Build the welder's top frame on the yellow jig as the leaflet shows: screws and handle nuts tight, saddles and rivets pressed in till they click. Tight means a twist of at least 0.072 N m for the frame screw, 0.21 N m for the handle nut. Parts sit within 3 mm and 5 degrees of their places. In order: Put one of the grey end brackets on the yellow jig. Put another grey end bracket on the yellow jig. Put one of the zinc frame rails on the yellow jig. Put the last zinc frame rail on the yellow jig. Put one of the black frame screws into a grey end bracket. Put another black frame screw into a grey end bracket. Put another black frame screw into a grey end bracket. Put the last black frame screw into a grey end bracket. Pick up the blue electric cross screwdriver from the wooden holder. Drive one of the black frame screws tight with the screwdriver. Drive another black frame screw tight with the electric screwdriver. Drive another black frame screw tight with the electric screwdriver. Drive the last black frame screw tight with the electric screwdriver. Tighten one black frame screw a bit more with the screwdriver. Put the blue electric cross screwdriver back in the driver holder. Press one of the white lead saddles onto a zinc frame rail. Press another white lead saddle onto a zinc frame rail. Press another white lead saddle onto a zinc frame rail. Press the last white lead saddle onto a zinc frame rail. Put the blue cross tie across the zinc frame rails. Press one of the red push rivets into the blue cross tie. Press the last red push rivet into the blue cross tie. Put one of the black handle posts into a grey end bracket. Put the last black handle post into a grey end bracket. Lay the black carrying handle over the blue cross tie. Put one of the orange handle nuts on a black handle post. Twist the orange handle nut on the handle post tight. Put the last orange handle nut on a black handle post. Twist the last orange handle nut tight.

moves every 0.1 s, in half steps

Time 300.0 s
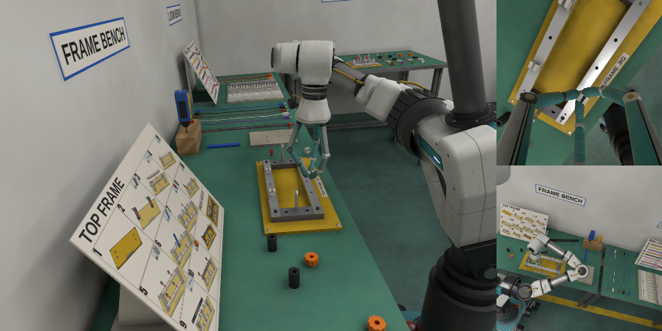C527 R529609446495600497600506505006t500494699i510506699m492505699e546551534

R502530472
R501530491497502500500
R503524500
R501516498t500504498i490497496e541450515
R501510498
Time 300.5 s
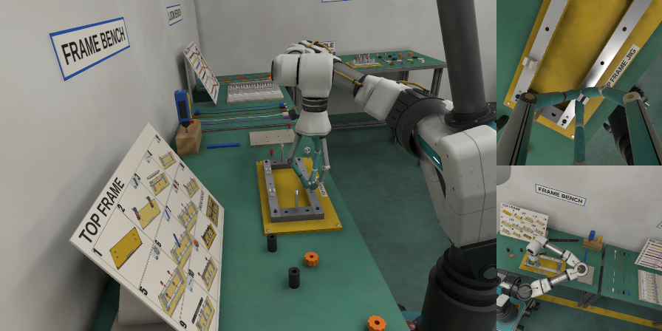C527 R529615444495600496600505503006t500495699i510506699m492505699e544550533

R501502498
hold
hold
hold
hold
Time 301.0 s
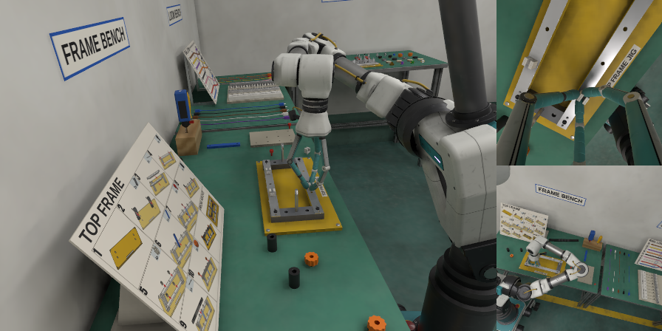C527 R529615444494600496600506503006t500495699i510506699m492505699e547545533

R503500500500498500500
R502502501500496500500
R502502501500496500500
R500502500498496499500
Rt500503499i490497497m511497496
